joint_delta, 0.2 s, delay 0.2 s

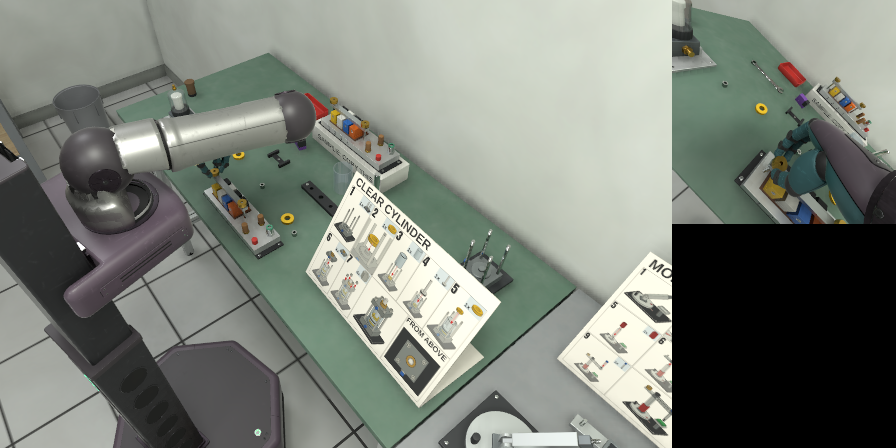R joints 23 95 58 125 29 -81 -62, 400 193 92, 2 3 -100, 100 2 2, 16, tips 16 29 124, 24 59 126, 6 61 125, -10 43 56, -22 42 51. Torso joints 846. Base. Camera -174 -697 1009, 51 41 -75, 63 -78 0

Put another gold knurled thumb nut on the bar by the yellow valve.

R341578629303823185955485t502518495i498489496m500495498r500500500l500500500 B500500500
